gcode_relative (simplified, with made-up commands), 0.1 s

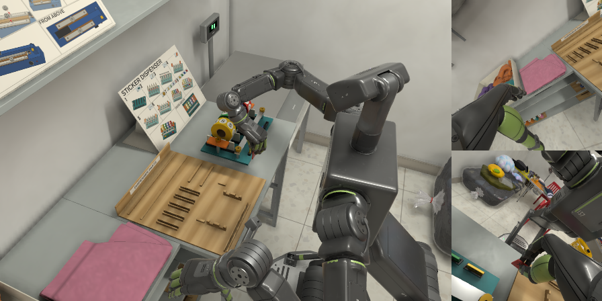R 345 -183 890, 0 1 -100, -100 8 0, 1, tips 15 37 125, 24 54 125, 7 53 126, -10 41 60, -22 40 55. L 311 440 1020, -1 0 -100, -100 0 1, 96, tips 15 12 123, 21 -106 124, 4 -106 125, -13 -107 122, -28 -104 102. Base. Camera 147 783 1792, 23 -70 -68, -95 -31 0

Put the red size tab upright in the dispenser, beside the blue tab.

T1 G91 G1 X0.7 Y-22.9 Z1.1 A0.0 B0.0 C0.0 S0.0
